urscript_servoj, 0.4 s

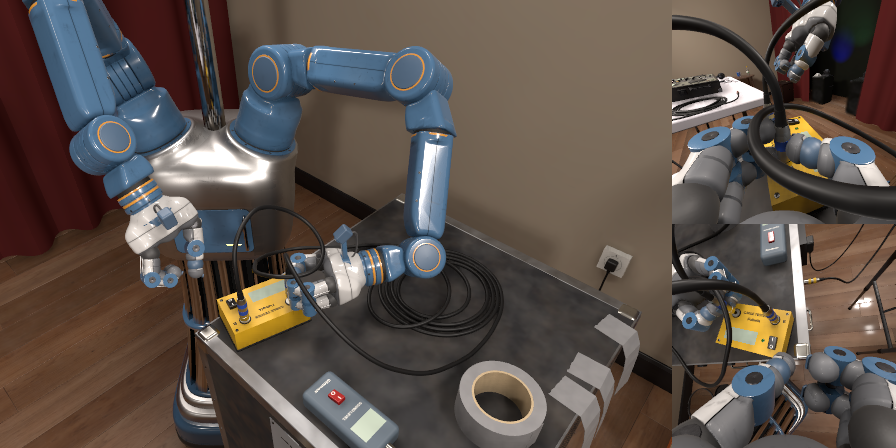R joints -30 39 -16 108 48 20 27, 512 55 124, 31 50 -81, 62 -75 -23, 6, tips 0 -1 115, 15 28 95, -15 28 95. L joints 49 59 25 86 44 72 -51, 507 206 81, 21 -98 -6, -98 -21 -4, 6, tips 0 13 104, 16 -16 108, -14 -15 108. Torso joints 230. Camera 1083 259 656, -79 2 -62, 3 100 0
servoj([-0.5311, 0.6729, -0.2853, 1.8801, 0.8439, 0.3463, 0.4719]) # right
rq_move(241) # right
set_thumb([0.000, -0.001, 0.115]) # right
set_index([0.015, 0.028, 0.095]) # right
set_middle([-0.015, 0.028, 0.095]) # right
servoj([0.8552, 1.0225, 0.4339, 1.4944, 0.7612, 1.2608, -0.8914]) # left
rq_move(242) # left
set_thumb([0.000, 0.013, 0.104]) # left
set_index([0.016, -0.016, 0.108]) # left
set_middle([-0.014, -0.015, 0.108]) # left
set_torso([0.230])

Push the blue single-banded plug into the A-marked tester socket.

servoj([-0.5352, 0.6733, -0.2879, 1.8811, 0.8462, 0.3411, 0.4791]) # right
set_index([0.015, 0.027, 0.096]) # right
set_middle([-0.015, 0.027, 0.096]) # right
servoj([0.8528, 1.0571, 0.4227, 1.4704, 0.7493, 1.2568, -0.9005]) # left
rq_move(254) # left
set_thumb([0.000, 0.000, 0.093]) # left
set_index([0.015, -0.003, 0.098]) # left
set_middle([-0.015, -0.002, 0.099]) # left
